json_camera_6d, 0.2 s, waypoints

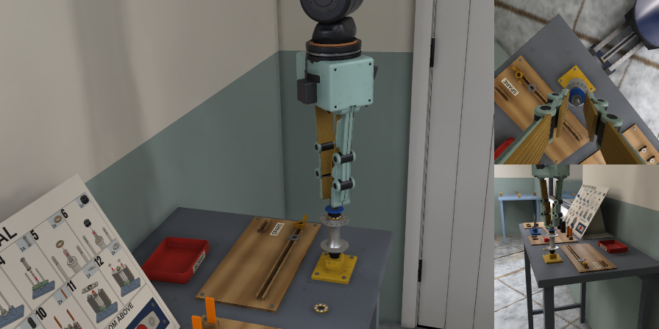R 155 43 1063, 6 92 38, 38 33 -87, 27. Camera 612, -6 -93 -37
{"arm": {"position": [0.155, 0.043, 1.063], "rotation": [0.923, -0.196, 0.332, 0.381, 0.326, -0.865], "gripper": 0.027}}

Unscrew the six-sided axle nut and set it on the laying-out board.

{"arm": {"position": [0.155, 0.043, 1.063], "rotation": [0.923, -0.196, 0.332, 0.381, 0.327, -0.865], "gripper": 0.008}}
